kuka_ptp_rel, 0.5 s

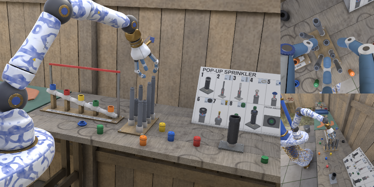R joints 21 27 0 78 2 44 116, 656 -217 271, 47 -16 -87, -67 -70 -24, 45, tips 0 -30 147, 27 15 147, -27 15 147. Torso joints 499. Base. Camera -616 -843 581, 85 44 -28, 47 -88 3

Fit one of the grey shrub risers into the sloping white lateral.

PTP_REL {A1 -0.80, A2 5.08, A3 -0.55, A4 3.30, A5 0.46, A6 -8.38, A7 -0.10}
GRIP(25.8)
SET_thumb({thumb_x 0.0, thumb_y 8.0, thumb_z 0.0})
SET_index({index_x -8.5, index_y -5.2, index_z -0.2})
SET_middle({middle_x 8.5, middle_y -5.2, middle_z -0.2})
